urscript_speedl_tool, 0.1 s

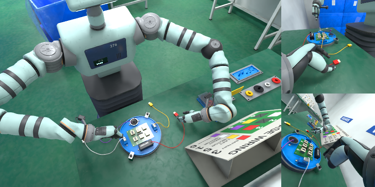R -128 650 294, 41 91 3, 91 -41 7, 0, tips 18 37 68, 15 39 104, 5 36 62. L 155 737 442, -36 72 59, 86 0 52, 16, tips 12 -19 104, 13 -60 105, 5 -37 63. Base. Camera 771, -5 78 62, 100 6 0

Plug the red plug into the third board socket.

speedl(in_tool([0.000, 0.000, 0.000, 0.00, 0.00, 0.00]), a=5) # right
rq_move(255) # right
set_thumb([0.000, 0.000, 0.000]) # right
set_index([0.000, 0.000, 0.000]) # right
set_middle([0.000, 0.000, 0.000]) # right
speedl(in_tool([0.002, -0.006, 0.041, 0.00, 0.00, 0.00]), a=5) # left
rq_move(203) # left
set_thumb([0.000, 0.000, 0.000]) # left
set_index([0.000, 0.000, 0.000]) # left
set_middle([0.000, 0.000, 0.000]) # left
set_base([0.000, 0.000, 0.00])
